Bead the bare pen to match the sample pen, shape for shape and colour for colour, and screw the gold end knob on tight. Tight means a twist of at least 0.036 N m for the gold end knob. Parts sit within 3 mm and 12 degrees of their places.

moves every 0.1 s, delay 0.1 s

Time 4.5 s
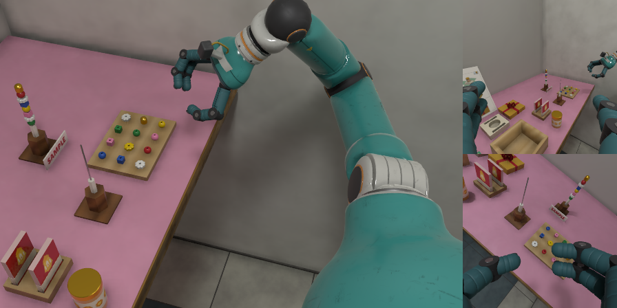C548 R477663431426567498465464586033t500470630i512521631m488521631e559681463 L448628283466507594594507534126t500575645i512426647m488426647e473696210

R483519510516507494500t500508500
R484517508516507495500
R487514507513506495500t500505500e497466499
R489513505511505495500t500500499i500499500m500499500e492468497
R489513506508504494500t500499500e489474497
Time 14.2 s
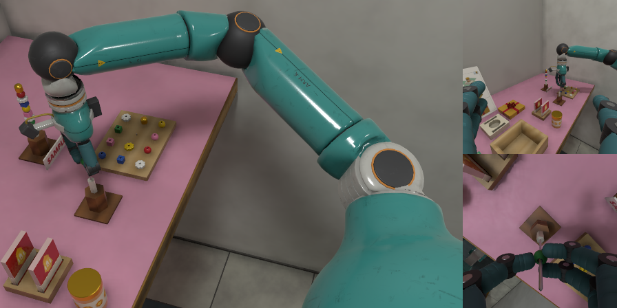C548 R435687413500600500452500588005t500487630i512511631m488505630e503639439 L448628283466507594594507534126t500575645i512426647m488426647e473696211

R500510500t500503499i500497499m500499500e501500501
R500504500t500501499i500499499m500499500
R500501500t500499500i500501500m500501500
Rt500497500i500502500m500503500
Rt500496500i500503500m500504500
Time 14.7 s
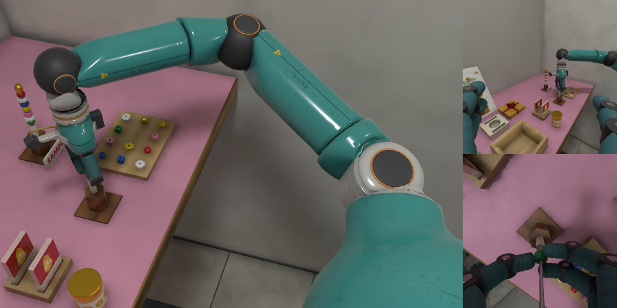C548 R435692413500600500452500588005t500486630i512512631m488505629e504640440 L448628283466507594594507534126t500575645i512426647m488426647e473696211

Rt500496500i500504500m500505500
Rm500508501
Rt500499500m500507501
Rm500505501
hold
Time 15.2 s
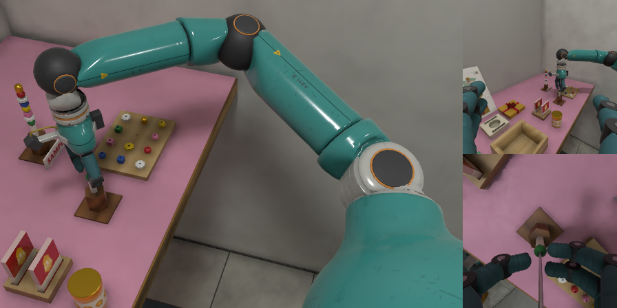C548 R435692413500600500452500588015t500482630i512516631m488512630e504640440 L448628283466507594594507534126t500575645i512426647m488426647e473696211

Rm500502500
Rm500501500
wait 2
R504494502t500499499i500502499m500502500
R509490505
R519493516
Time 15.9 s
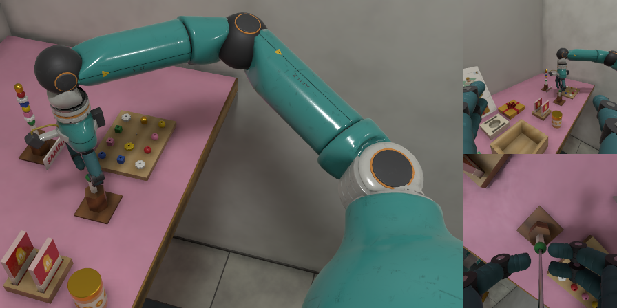C548 R435691414500600500452500588018t500482630i512517631m488517630e504640440 L448628283466507594594507534126t500575645i512426647m488426647e473696211

R528501527t500499500i500501500
R530510536500501500500
R526519539
R520528534500502499500
R514533525
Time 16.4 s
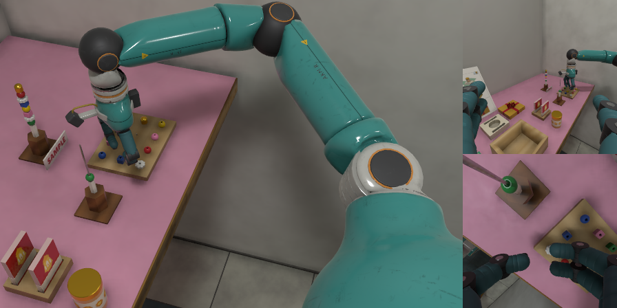C548 R449695430499600500453500588021t500480629i512518630m488518630e519642451 L448628283466507594594507534126t500575645i512426647m488426647e473696211

R509529516500501500500
R506521509500501500500
R503510505e503499501
hold
hold
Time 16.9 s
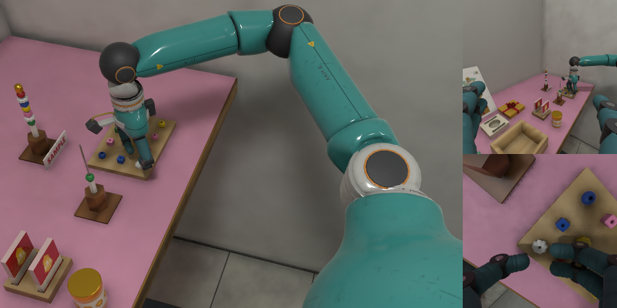C548 R453707437500600500455500589021t500480629i512518630m488518630e525646455 L448628283466507594594507534126t500575645i512426647m488426647e473696211

hold
R500507499
R500513499
R500515499
R500513500
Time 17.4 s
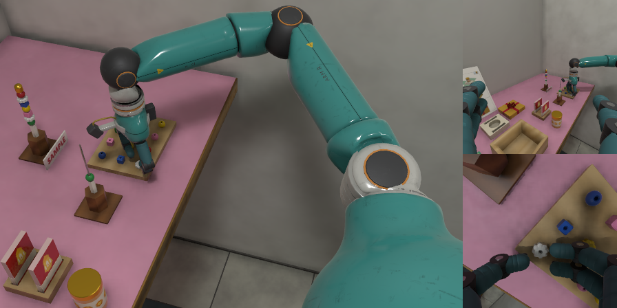C548 R453710436500600500455500589021t500480629i512518630m488518630e525646455 L448628283466507594594507534126t500575645i512426647m488426647e473696211

R500508500
hold
R500500500
Rt500505500i500495500m500495500
hold
Rt500505500i500495500m500495500
Rt500503500i500495500m500495500
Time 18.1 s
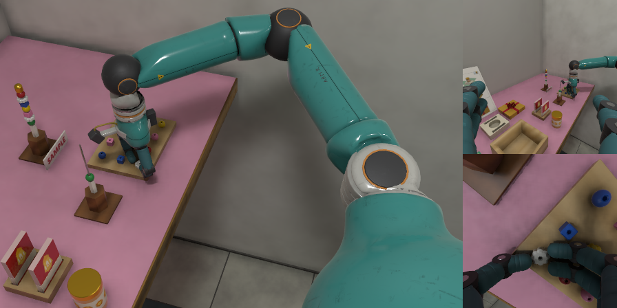C548 R453713436500600500455500589014t500484629i512515630m488515631e525647455 L448628283466507594594507534126t500575645i512426647m488426647e473696211

Rt500498500i500500499m500495500
Ri500500499m500495500
Rt500500499i500499499m500499499
Rt500503499i500498500m500499499
Ri500497500
